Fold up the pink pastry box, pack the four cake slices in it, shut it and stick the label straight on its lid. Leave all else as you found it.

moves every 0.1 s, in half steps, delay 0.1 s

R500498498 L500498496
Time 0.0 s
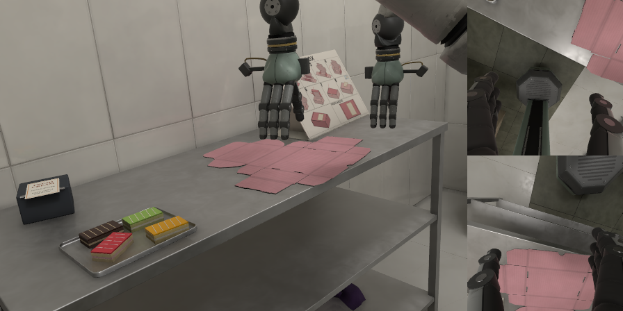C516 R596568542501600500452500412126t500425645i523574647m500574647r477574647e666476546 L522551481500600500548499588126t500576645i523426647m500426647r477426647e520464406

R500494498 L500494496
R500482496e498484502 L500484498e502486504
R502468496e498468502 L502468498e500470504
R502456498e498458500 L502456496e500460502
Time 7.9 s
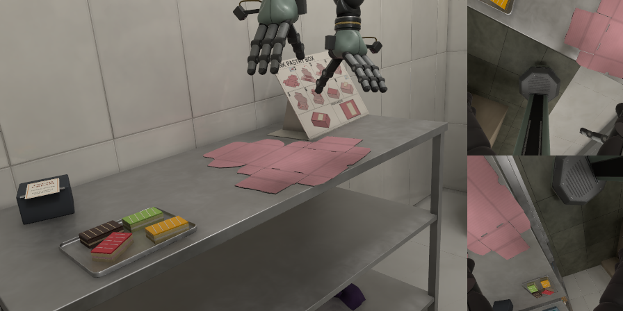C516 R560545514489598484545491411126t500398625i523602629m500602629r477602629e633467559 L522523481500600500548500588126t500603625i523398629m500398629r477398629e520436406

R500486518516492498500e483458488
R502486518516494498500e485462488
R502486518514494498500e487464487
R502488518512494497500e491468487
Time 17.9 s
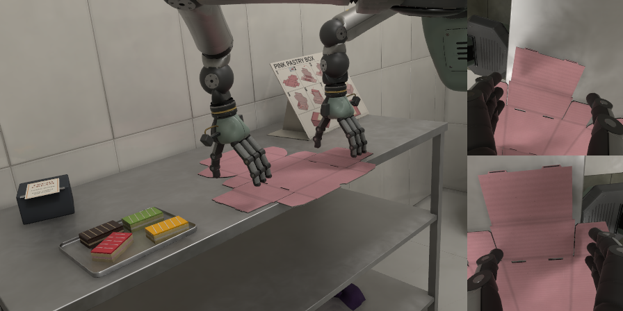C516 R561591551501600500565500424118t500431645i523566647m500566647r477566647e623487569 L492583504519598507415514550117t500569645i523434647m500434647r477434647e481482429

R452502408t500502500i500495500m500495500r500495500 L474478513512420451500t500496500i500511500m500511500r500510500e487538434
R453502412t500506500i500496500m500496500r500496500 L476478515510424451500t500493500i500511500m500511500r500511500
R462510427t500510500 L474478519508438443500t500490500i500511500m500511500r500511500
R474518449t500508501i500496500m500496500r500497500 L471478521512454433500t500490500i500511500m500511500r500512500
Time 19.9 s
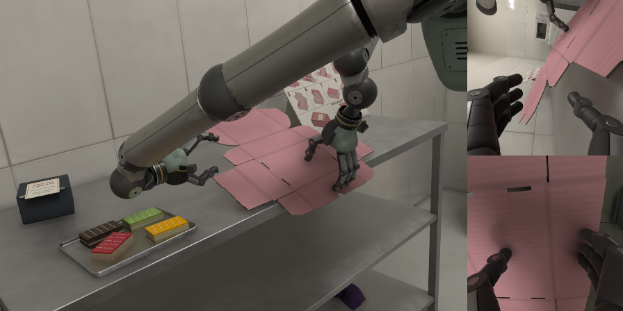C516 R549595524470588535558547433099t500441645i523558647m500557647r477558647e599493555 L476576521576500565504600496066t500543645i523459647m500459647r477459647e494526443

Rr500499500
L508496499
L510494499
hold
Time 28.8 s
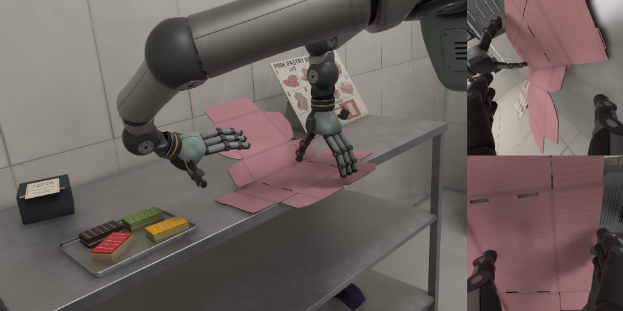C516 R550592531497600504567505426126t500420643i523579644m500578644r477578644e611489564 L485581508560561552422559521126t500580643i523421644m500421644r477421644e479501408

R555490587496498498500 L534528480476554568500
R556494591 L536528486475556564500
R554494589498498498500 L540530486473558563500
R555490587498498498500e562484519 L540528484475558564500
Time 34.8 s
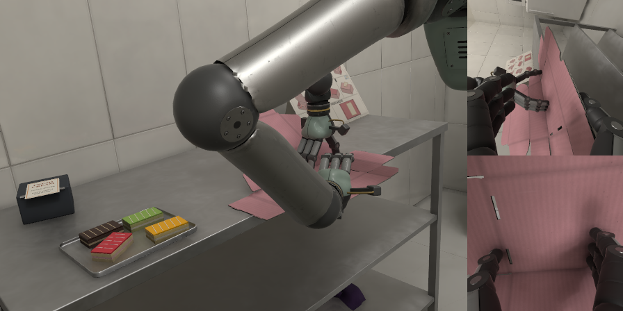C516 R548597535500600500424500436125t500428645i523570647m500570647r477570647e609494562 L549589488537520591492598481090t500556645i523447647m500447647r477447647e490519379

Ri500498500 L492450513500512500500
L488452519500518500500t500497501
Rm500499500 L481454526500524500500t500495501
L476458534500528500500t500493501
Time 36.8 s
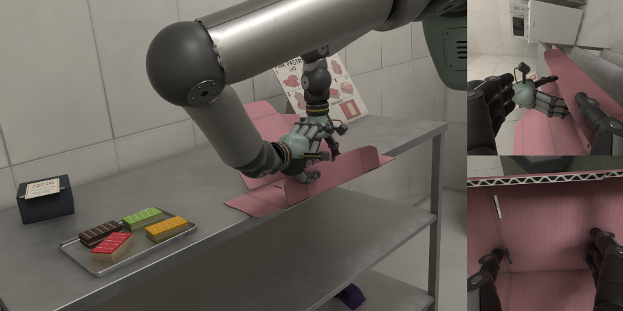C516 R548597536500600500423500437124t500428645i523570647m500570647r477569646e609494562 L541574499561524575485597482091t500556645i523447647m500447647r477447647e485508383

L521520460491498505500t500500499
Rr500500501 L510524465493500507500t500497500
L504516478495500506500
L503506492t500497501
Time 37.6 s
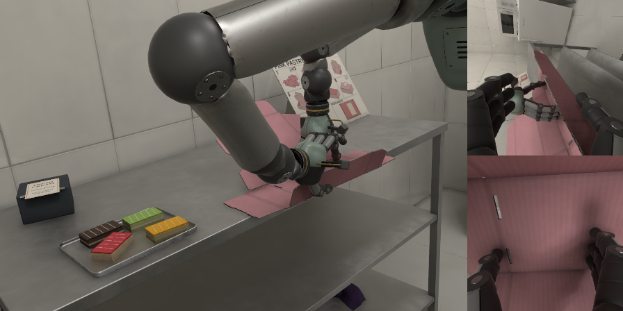C516 R548597536500600500423500437124t500428645i523570647m500570647r477570647e609494562 L545579490558531575481595476090t500555645i523447647m500447647r477447647e487506378

Rm500500499 L459508475500506500500
Ri500497500r500500499 L447510470500506498500
L446508476500506500500
L454498499498504502500
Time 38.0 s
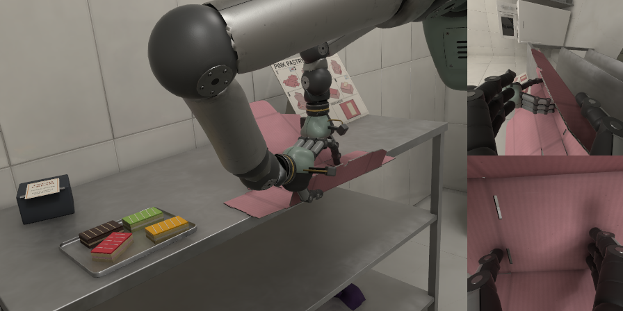C516 R548597536500600500423500437124t500428645i523570647m500570646r477570647e609494562 L535581485561530573481595476089t500555645i523447647m500447647r477447647e488504374

L463486524496502502500e490490519
L469480539
L475478543
Rm500500501r500500501 L487478547504500498500
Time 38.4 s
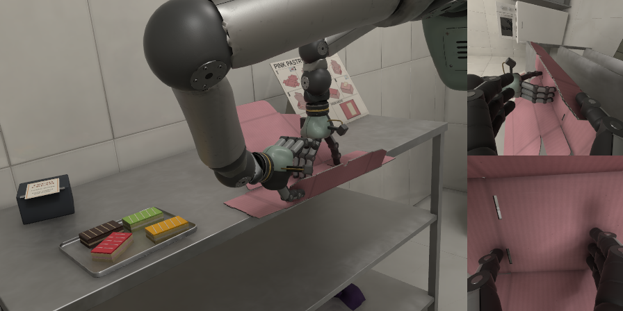C516 R548598536500600501423501437124t500428645i523570646m500570646r477570646e609494562 L527579490562532571480595475090t500555645i523447647m500447647r477447647e486503379

L503482549511504493500
Rt500502500i500496502 L519488544516510486500
L532492538520514482500t500498500
L542498523518516482500
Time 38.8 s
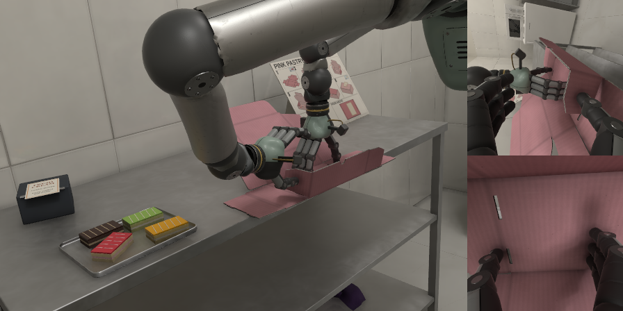C516 R548597536500600501423500437124t500429645i523570646m500570647r477570647e609494562 L528575500568521570486598484091t500556645i523447647m500447647r477447647e484508388

L547504509514518485500
Ri500497501 L546508499509518491500t500498500
Rt500502501 L541508495507514495500
L527506495502508496500
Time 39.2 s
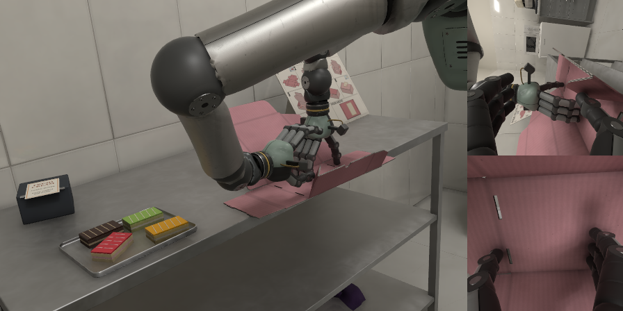C516 R548598536500600500423500436124t500428644i523570647m500570647r477570647e609494562 L538576501578508562494600495089t500554645i523447647m500447647r477447647e484514396

hold
L502500500
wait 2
Rt500502501 Lt500501500
L496498502
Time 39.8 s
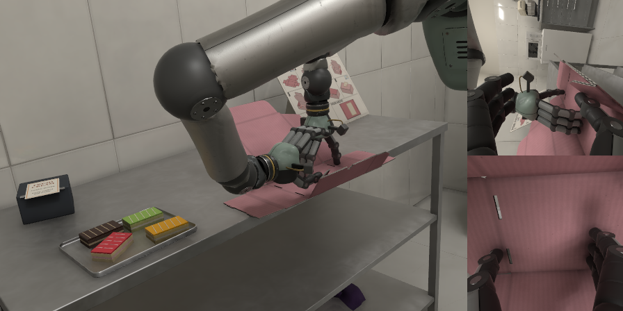C516 R548597536500600500423500436124t500428645i523570647m500570647r477570647e609494562 L540576501579507561495600496088t500553645i523447647m500447647r477447647e484515396

Ri500498501r500500499 L472492503498492504500e497486494
L443486502495486508500
Rt500502501 L436486481499490512500t500501500
L438494463502498518500
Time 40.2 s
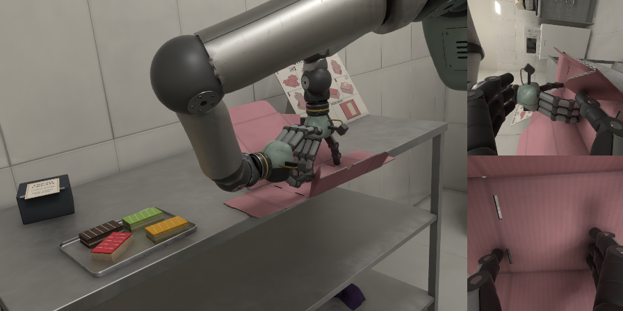C516 R548597536500600500423500436124t500428645i523570647m500570647r477570646e609494562 L531575501575511565491599493089t500554645i523447647m500447647r477447647e483510391

L425504471510506521500
Rm500499500r500500501 L410512492518512522500
L404520511524516523500
L404522528526516523500
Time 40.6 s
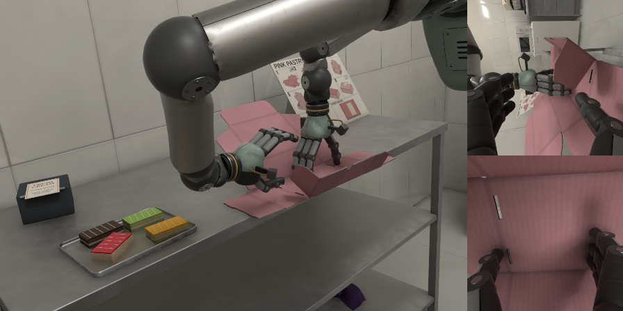C516 R548597536500600500423500436124t500428645i523570647m500570647r477570646e609494562 L513577496576517563475597504089t500554645i523447647m500447647r477447647e482508394

Rm500499500 L424526546522510517500
L445528562517506512500
L464530570511504509500
L478526572509502509500
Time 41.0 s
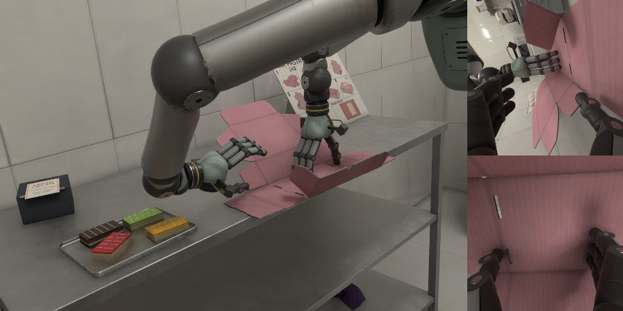C516 R548597536500600500423500436124t500428645i523570647m500570646r477570647e609494562 L497583507579517559465591521089t500554645i523447647m500447647r477447647e483516412

L506516555507500507500
L532506536502498502500
L539488512496498500500
Ri500499501r500499500 L537472496494498497500
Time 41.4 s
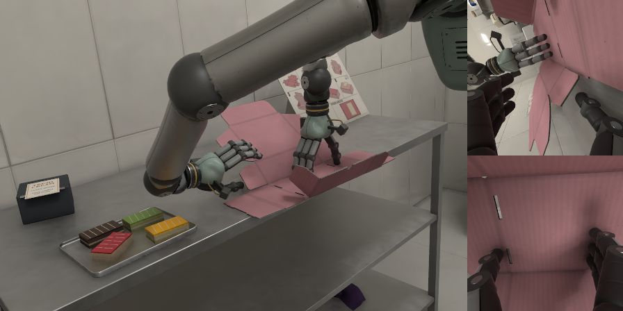C516 R548597536500600500423500436124t500428645i523570647m500570646r477570647e609494562 L499586517579517559463590524089t500554645i523447647m500447647r477447647e484518418

L534462488491496493500
L536460488489496491500
L540462500487498490500e492474485
Ri500499500 L543468513485498488500
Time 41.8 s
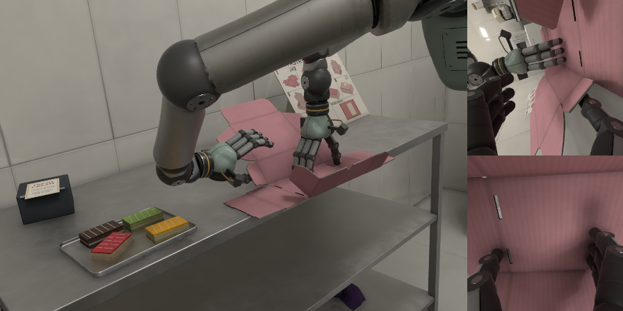C516 R548597536500600500423500436124t500428645i523570647m500570646r477570647e609494562 L506578515578517560467593516091t500556645i523447647m500447647r477447647e482512411

L543476527485498486500t500498500
L540486535491498489500t500497500
L536496540499498492500
L530506542505500494500
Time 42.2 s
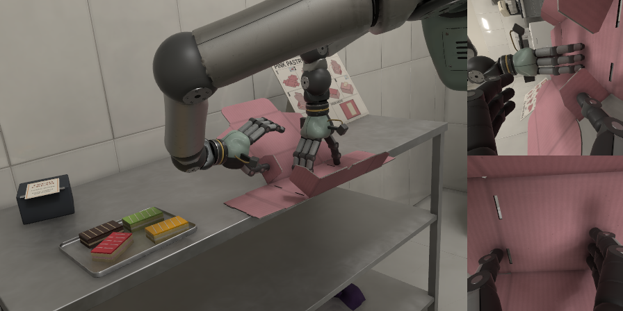C516 R548597536500600500423500436124t500428645i523570647m500570646r477570646e609494562 L515574521579516560475596508091t500556645i523447647m500447647r477447647e482513413

Rm500500501 L522516541508502497500
L514520536512502499500
Rt500501500 L508512521
hold
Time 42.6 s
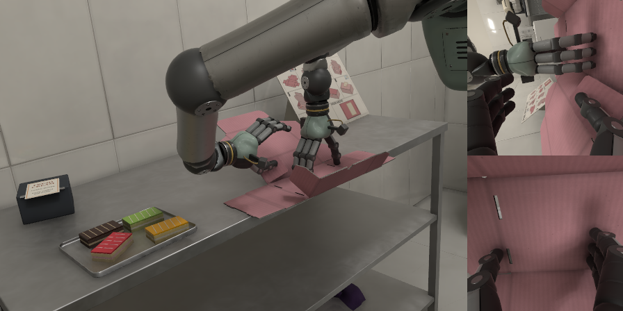C516 R548597536500600500423500436124t500429645i523570647m500570647r477570646e609494562 L519577529580510560477596514088t500553645i523447647m500447647r477447647e485519421

L500500500
L498498496
Rm500500499 L493486477494498499500t500501501
L485472454490498501500
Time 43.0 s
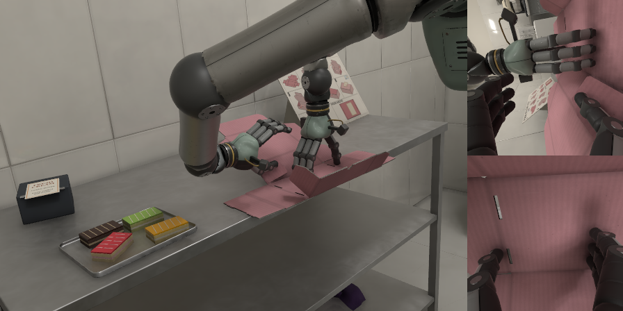C516 R548597536500600500423500436124t500428645i523570647m500570647r477570646e609494562 L519577529579510560477596514088t500553645i523447647m500447647r477447647e484518418

Rm500499500 L472474449492500503500
L463484456496500504500t500501500
L458490463499500506500
L459492467499502506500
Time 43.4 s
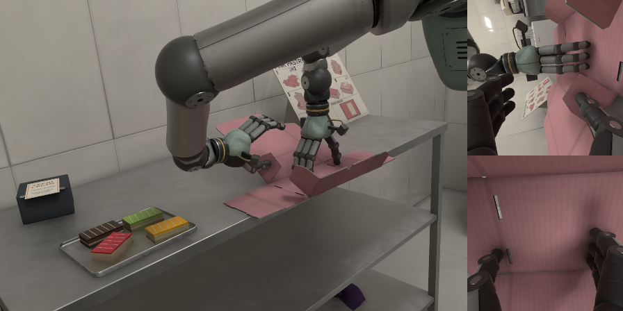C516 R548598536500600500423500436124t500428645i523570646m500570646r477570646e609494562 L511572519578515560475596509089t500554646i523447647m500447647r477447647e482511409

L476494479500502504500
L493496493
Rt500502501
hold
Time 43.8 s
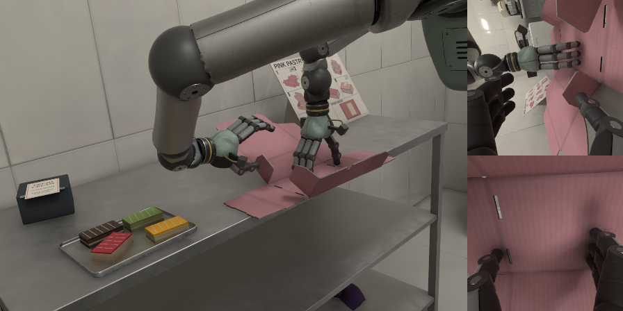C516 R548598536500600500423500436124t500428645i523570646m500570646r477570646e609494562 L507572515578517560472596509089t500555645i523447647m500447647r477447647e481509408

hold
L480506462491494495500
L457510421481486488500
L448512404479482486500e504484428
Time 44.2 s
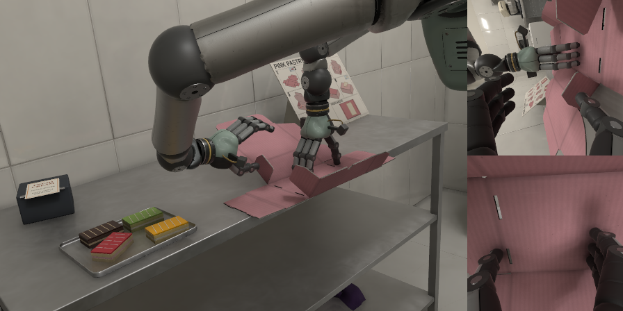C516 R548598536500600500423500436124t500428645i523570646m500570646r477570646e609494562 L503573509577518561475597503089t500555645i523447647m500447647r477447647e481509401

Rr500499501 L450514404479484488500e508484432
Ri500499501 L465522403483488490500e511488437
L481530403489492493500
L495538403
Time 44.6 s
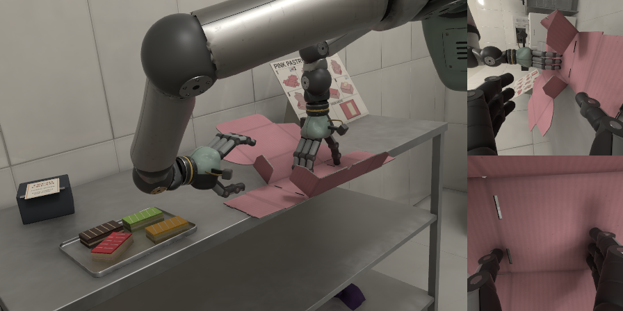C516 R548597536500600500423500436124t500428645i523570647m500570646r477570647e609494562 L494577488571521567484598487089t500555645i523447647m500447647r477447647e484505386

L506546410
L515556441502500498500
L525558479502500496500
L541542513502502496500
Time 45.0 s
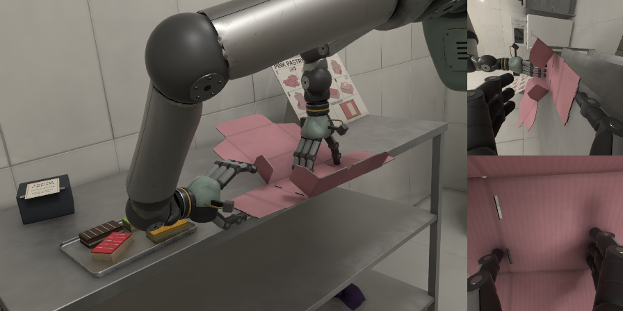C516 R548597536500600500423500436124t500428645i523570647m500570646r477570647e609494562 L495588472571519568486598487090t500555645i523447647m500447647r477447647e486510382

L551518534502500498500
Rt500501501 L550494538
L543474533500500500500
Rm500499501r500498500 L528454521
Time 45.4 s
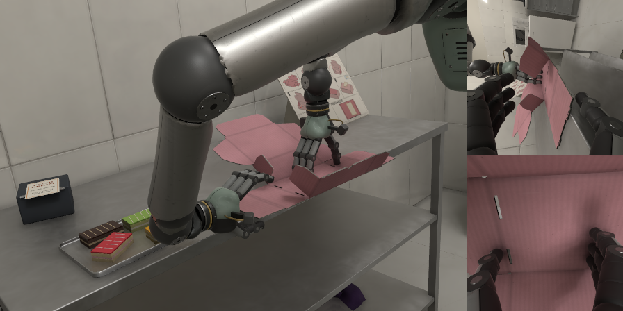C516 R548597536500600500423500436124t500428645i523570647m500570646r477570647e609494562 L505591478571517568487599488090t500555645i523447647m500447647r477447647e486512384

Ri500499500 L517440512
L517434514
Rr500499500 L524432523
L527432529
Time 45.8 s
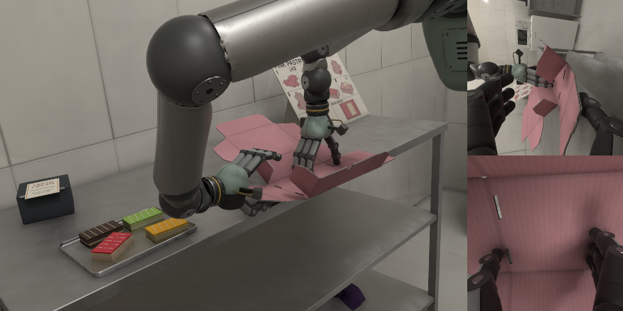C516 R548597536500600500423500436124t500428645i523570647m500570647r477569647e609494562 L509578482571518568487598488091t500556645i523447647m500447647r477447647e486505379

L530434536t500499500e496474498
L533444544e493484511
L536456554t500498500
Rt500502500 L540466557
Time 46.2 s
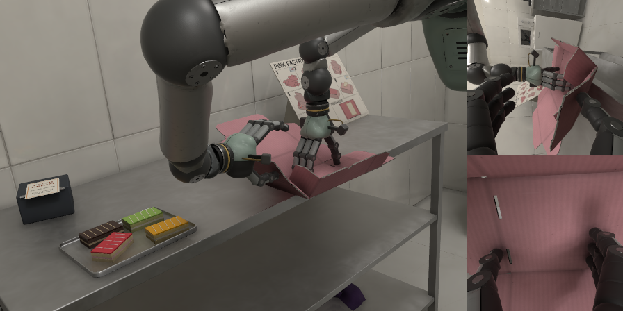C516 R548597536500600500423500436124t500428645i523570647m500570647r477569646e609494562 L515565490572518568487598488091t500556645i523447647m500447647r477447647e485501380

L542470557
Rm500499500r500500501 L545482551
Rm500499500r500500501 L545494545t500498500
Rr500500501 L546498541
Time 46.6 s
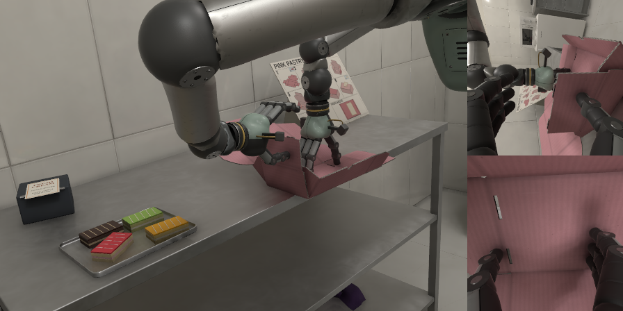C516 R548597536500600500423500436125t500428645i523570646m500570647r477570647e609494562 L525561502572518567487598488090t500555645i523447647m500447647r477447647e483503386

Rt500501500m500499500r500499500 L538498534
L498496502
L455492469
L433496452498500502500
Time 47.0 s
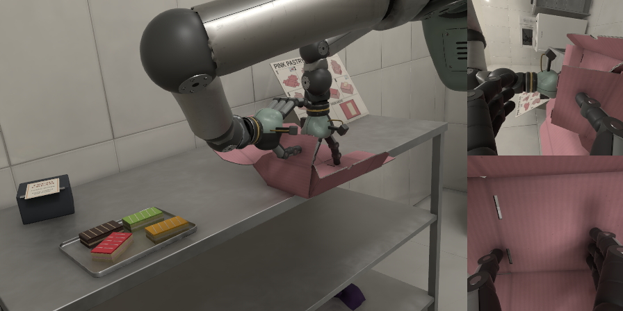C516 R548598536500600500423500436125t500428644i523570646m500570646r477570647e609494562 L527560506572518568487598488089t500554645i523447647m500447647r477447647e483503386

L429502450495500506500
Rt500502501 L429506454491500511500e505472474
L430506458486500515500t500501500e502468482
L430496460482500520500
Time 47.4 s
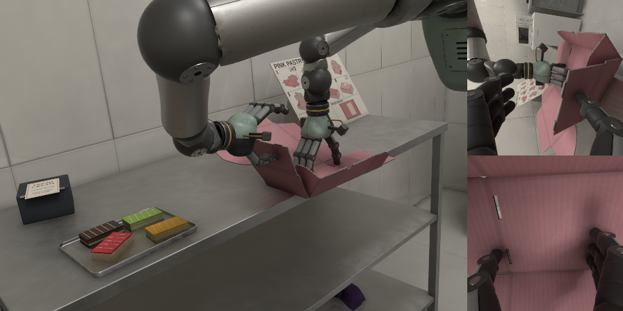C516 R548598536500600500423500436125t500428644i523570646m500570646r477570646e609494562 L511561495570525567481597483089t500554645i523447647m500447647r477447647e485497380

L436484463479500522500
Rt500502501 L460486477486500515500
L489494495
hold
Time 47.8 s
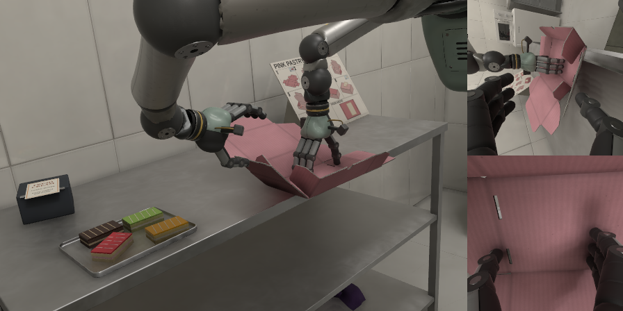C516 R548598536500600500423500436125t500428645i523570646m500570646r477570646e609494562 L500559488566540563470591472089t500554645i523447647m500447647r477447647e485493377

hold
Rt500502501i500499501m500499501
hold
R506494499 L507486509492500513500t500497500i500503500m500503500r500503500
R506464497t500502501 L517464526480498538500t500493500i500506500m500507500r500507500
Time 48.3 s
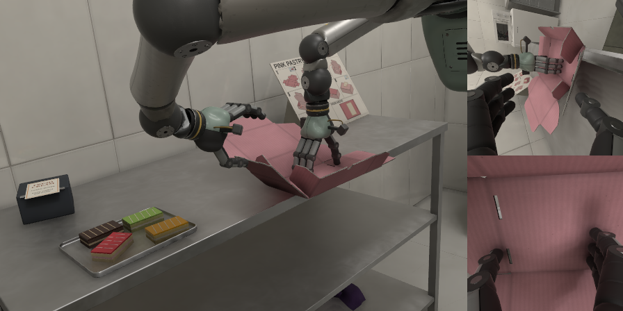C516 R548597536500600500423500436124t500429645i523570647m500570647r477570646e609494562 L500559489566542563469591471089t500554645i523447647m500447647r477447647e485492377

R504434498e498448500 L535460544470498555500t500490500i500510500m500510500r500510500
R504422498t500499500i500501500r500501500e496420498 L554476558463500558500t500490500i500511500m500511500r500511500
R514424500500500504500t500502499i500498499m500498499r500497500e514424504 L565498568462502556500t500492500i500512500m500511500r500512500e467448635
R528428501495500509500t500506499i500494499m500494499r500493500e548446521 L568516572462500552500t500494500i500512500m500512500r500512500e475444668
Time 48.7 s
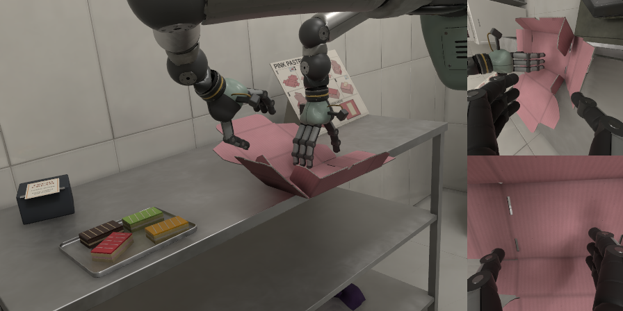C516 R549584535501600501423501436122t500430646i523570647m500569647r477570647e611480563 L508554499542576549439564453070t500545645i523458647m500458647r477458647e480482393

R546438505486502519500t500509499i500491499m500492499r500490500e594464541 L566520572467500547500t500495500i500512500m500512500r500512500e493452684
R568458504479504530500t500510500i500490500m500490500r500489500e647488555 L565522566471500541500t500493500i500505500m500505500r500505500
R580468501476504538500t500508500i500490500m500490500r500490500 L562520559474500537500t500491500i500505500m500505500r500505500
R585474499475504540500t500507500i500495500m500495500r500496500 L553530550477500530500t500489500i500504500m500503500r500503500
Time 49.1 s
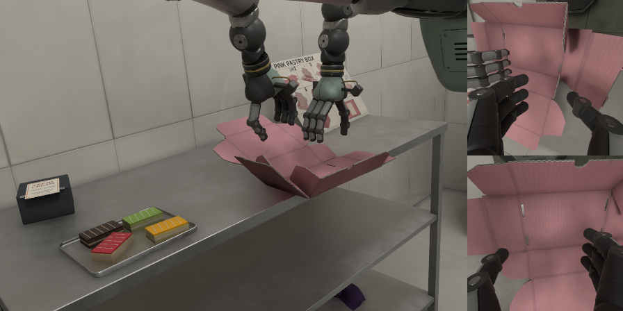C516 R559573536483598490424481438103t500439645i523559647m500559647r477558647e640477573 L521560514514595528424528442053t500539645i523468647m500469647r477469647e483473432

R583478499473504539500t500505500i500495500m500495500r500496500 L544542541481500524500t500494499i500505499m500505499r500505499
R581480499473504539500t500503501i500496500m500496500r500496500 L535554532486500519500t500499500i500502500m500502500r500502500
R581486499473504539500t500496500i500498500m500498500r500498500 L524558521495500509500t500498500
R581494495473504541500t500499500 L517564510t500494499i500503500m500503500r500503500
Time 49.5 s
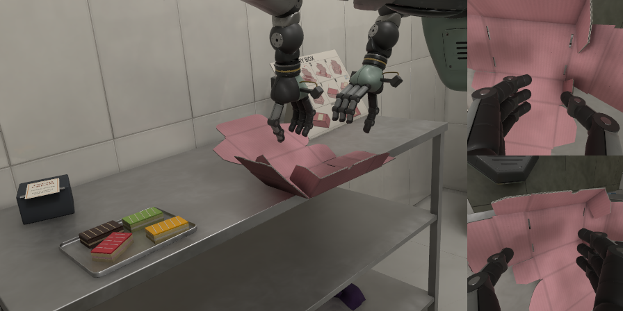C516 R577568536455585473433448448092t500444646i523553646m500553646r477553647e685487570 L530570523498599515421507439043t500532645i523472647m500472646r477472646e492475455

R580514485469508547500t500501499i500499500m500499500 L513574506t500499500i500499500m500501500r500499500
R581540475464514552500t500512500i500494500m500494500r500494500 L513582508t500499500i500499500m500499500r500499500
R576562470462518554500t500502499i500500501m500500501r500500499 L511578505i500499500m500499500
R566574467464518550500t500501500i500501500m500501500r500501500 L509564505m500499500
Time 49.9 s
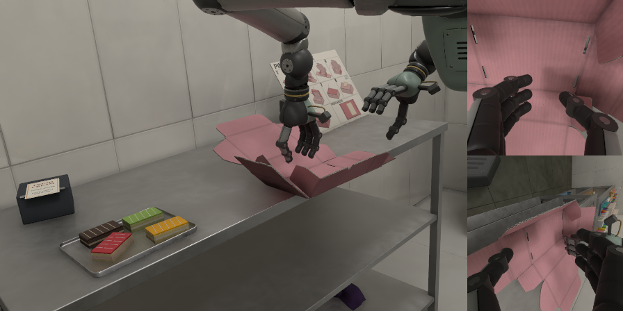C516 R593572531426554460455416470086t500447645i523550646m500550646r477551647e714494551 L533586525497599515421507439040t500530645i523472647m500473647r477472647e494486460

R547558475476512536500 L504548502
R521526488490506517500 L500536500
R503504494 L498526498
L500524496
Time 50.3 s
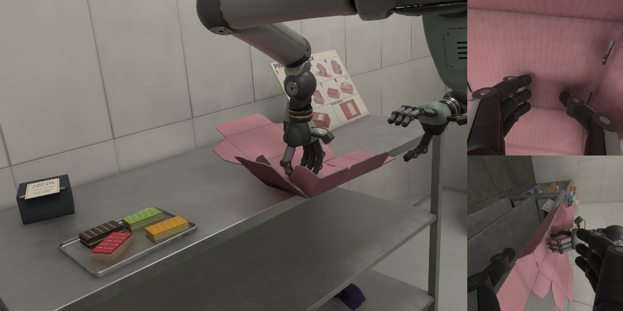C516 R601581527414531459473405486089t500446645i523553647m500553647r477553647e713497552 L534596526497599515421507439040t500530644i523472647m500472647r477472647e495491462

L500526496t500500501
hold
Lt500498501m500501500r500502500
L501526494t500495499i500503500m500503499r500504499
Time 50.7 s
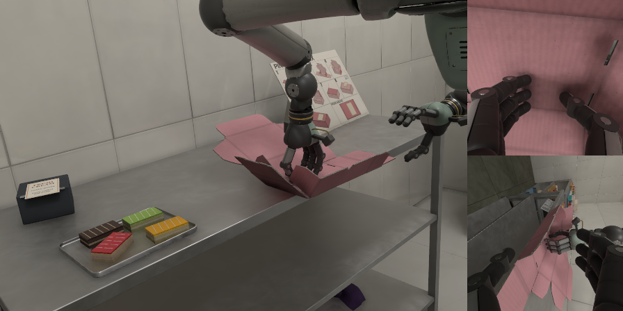C516 R601581527414531459473405486089t500446645i523553647m500553647r477553647e713498552 L534596526497599515421506439040t500530644i523472646m500472647r477472647e496492463

Lt500491499i500505500m500505499r500506499
hold
hold
R498498502 Lt500493499m500501500r500501500
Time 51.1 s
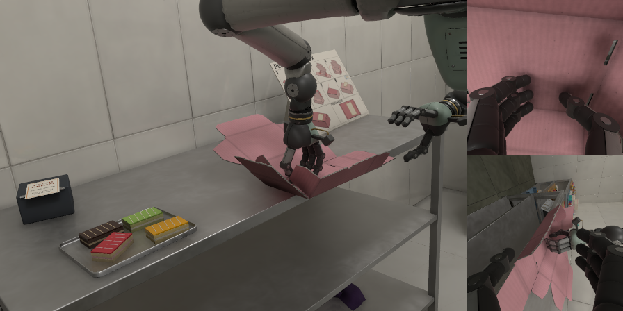C516 R601581527414531459472405486089t500446645i523553647m500553647r477553647e713498552 L533596526497599515421507439035t500529644i523471646m500476646r477477646e496492463

Lt500494500i500505500m500499500r500499500
Lt500495500i500504500r500498500
Lt500497500m500498500r500497500
hold
